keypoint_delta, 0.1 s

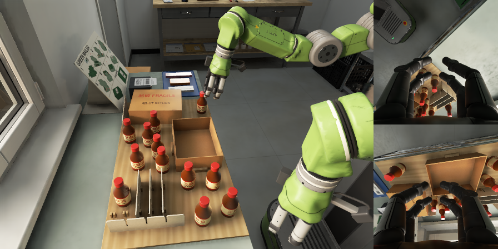R 96 451 727, -21 98 0, 0 0 -100, 21, tips 18 -21 147, 18 16 147, -18 16 147, -18 -16 147. L 207 438 220, 1 100 0, -62 1 -78, 20, tips 18 20 147, 18 -16 147, -18 -16 147, -18 16 147. Base. Camera 1454, 1 64 77, 100 -1 0

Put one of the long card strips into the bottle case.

R500500500500501485500501515t500508497i500485494m500485494r500515494 L478507473517500512480500487t500488495i500521491m500521491r500479491
